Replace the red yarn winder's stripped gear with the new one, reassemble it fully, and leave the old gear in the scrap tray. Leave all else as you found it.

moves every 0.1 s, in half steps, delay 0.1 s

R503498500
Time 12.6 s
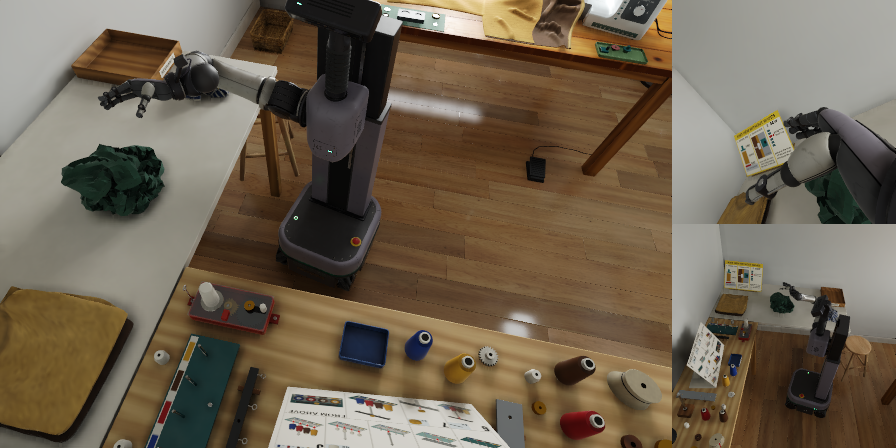C556 R387655426460505409409498540081t513490603i518589604m503590605r489590602e404691517

hold
Ri501500500r500491501
Rm501500500r500464495
Ri502500500m502500500r502446473
Rr502457456
Rr502481461
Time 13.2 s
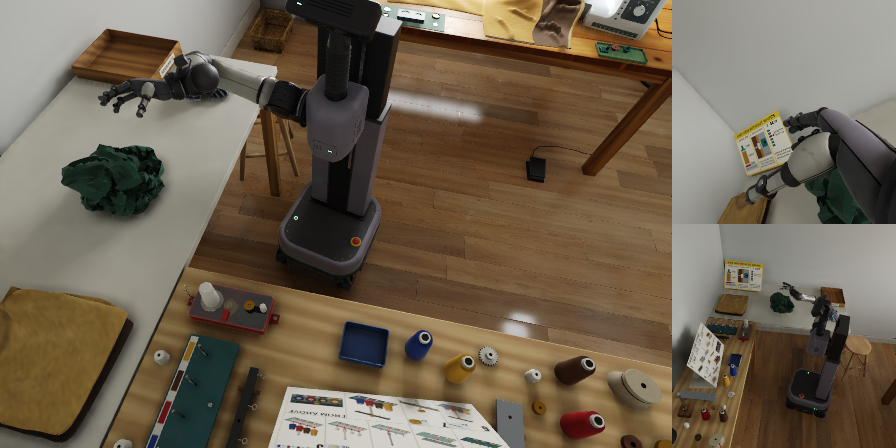C556 R387655426460505409409498540081t513490603i519589604m504590605r489553596e404691517

Rr501497479
hold
Rr500500497
R501494498
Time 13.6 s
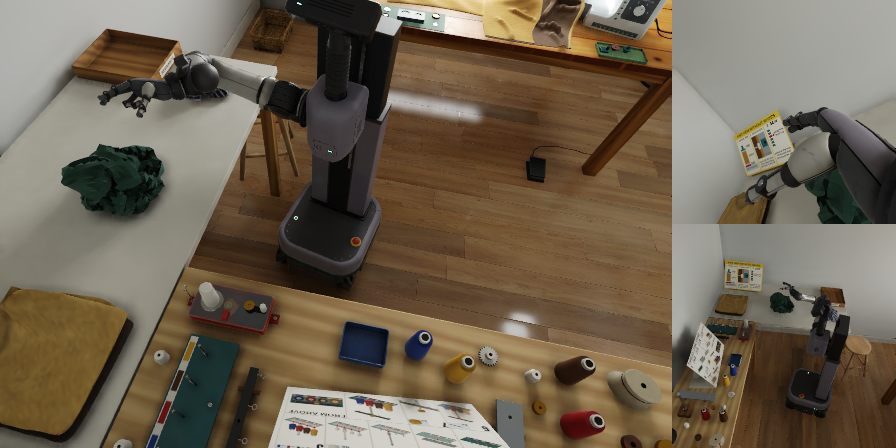C556 R387655426460505409409498540081t513489603i520589604m505590605r492533557e404691517

R501482498e500484500
R503462500e500466500
R503444500e500450500
R503438500e500444500
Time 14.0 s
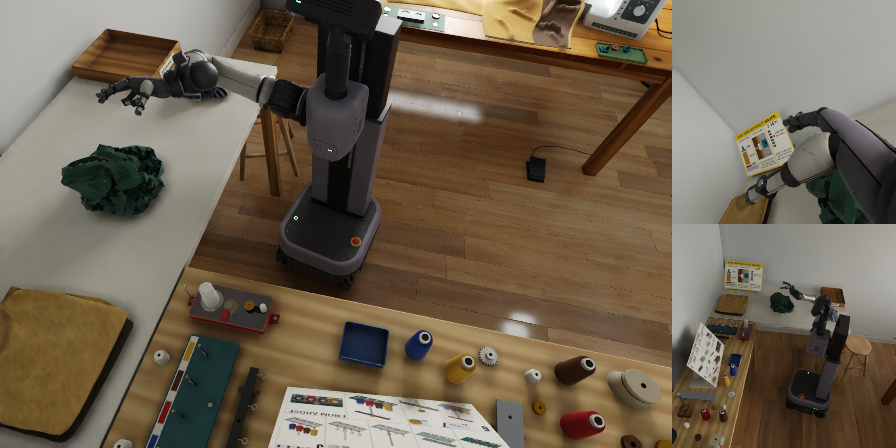C556 R387652426460505409408498540081t513489603i520589604m505590605r492534555e404689517

R501438498e500444500
R503444500e500448500
R503448500e500450500
R503452500e499452502
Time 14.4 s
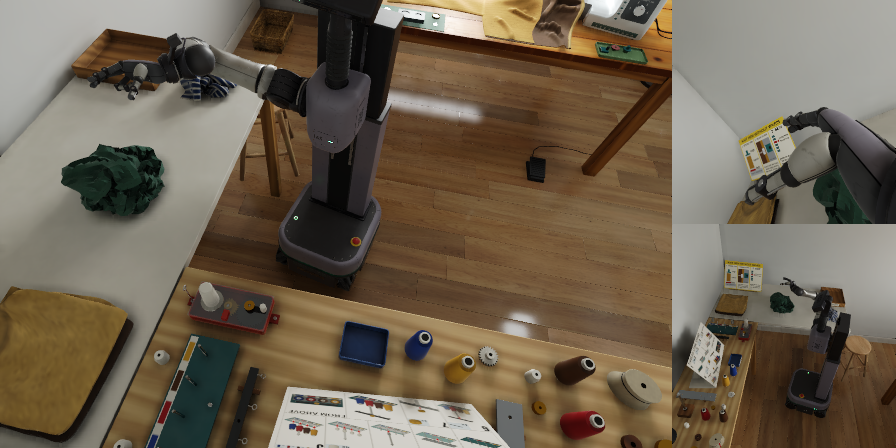C556 R387641426460505409408498540081t513489603i520589604m505590605r491534555e404679516

R501462498e499456504
R501478498
hold
hold
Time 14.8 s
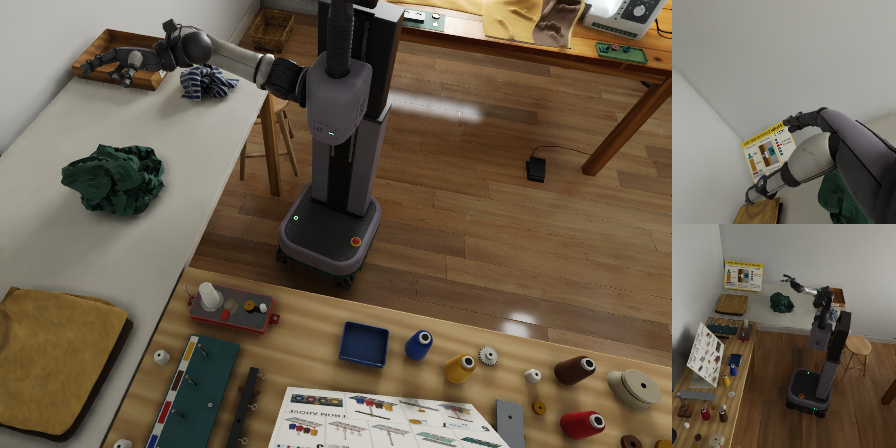C556 R387635426460505409409498540081t513489603i520589604m505590605r491534555e404671517

hold
R503496500
hold
hold
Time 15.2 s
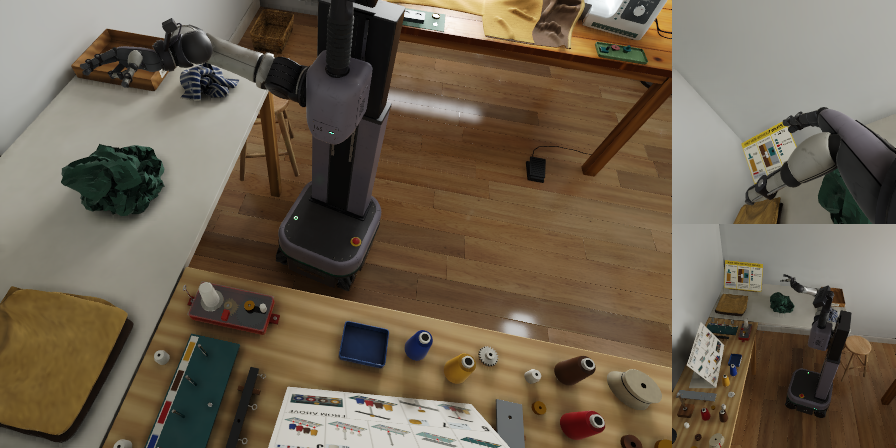C556 R387634426460505409409498540081t513489603i520589604m505590605r492534555e404671517

B503504502
B508512506
B514522511
B520531515
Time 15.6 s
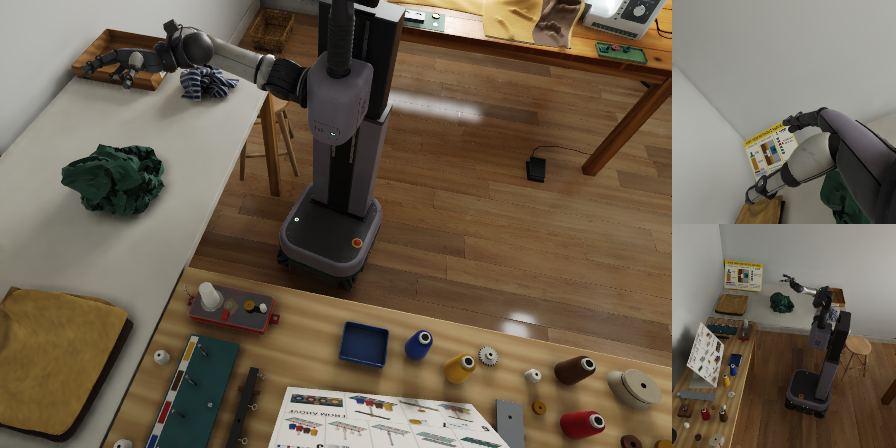C556 R389634423461505408408498539081t513489603i520589604m505590605r491534555e405671514

B525539518
B529546521
B532551524
B534555527
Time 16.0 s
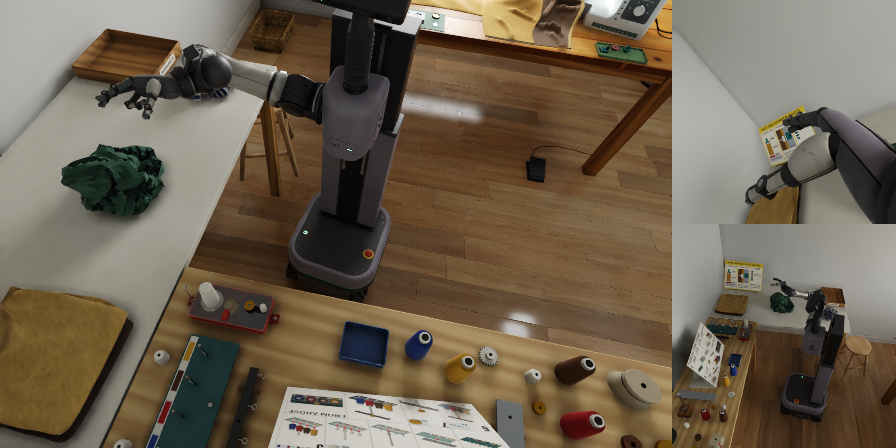C556 R405634399466505406406498534081t513489603i520589604m505590605r491534555e415671493

B536558528
B537560529
B537560529
B536558528
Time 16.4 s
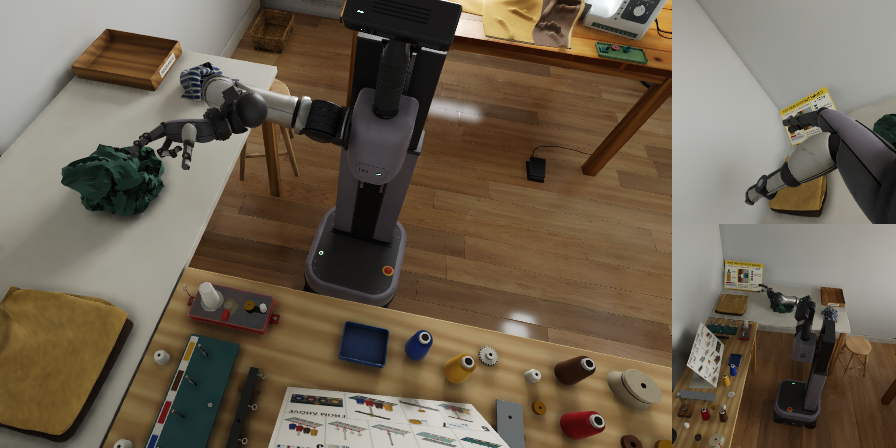C556 R431634366474505404404498526081t513489603i520589604m505590605r492534555e433671463

B535555526
B532551524
B528545522
B524538519
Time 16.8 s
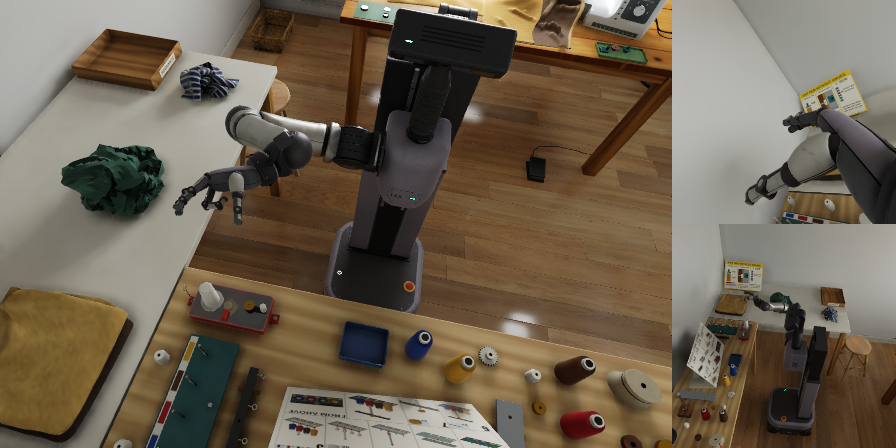C556 R457635339481505402402498519081t513489603i520589604m505590605r491534555e452671434

B520530515
B514522510
B508513506
hold
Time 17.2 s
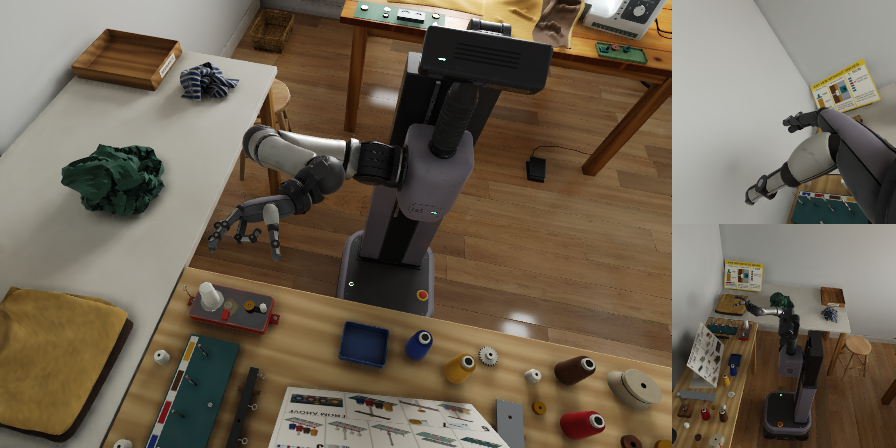C556 R471635325485505401401498515081t513489603i520589604m505590605r492534555e464671418

hold
hold
hold
hold
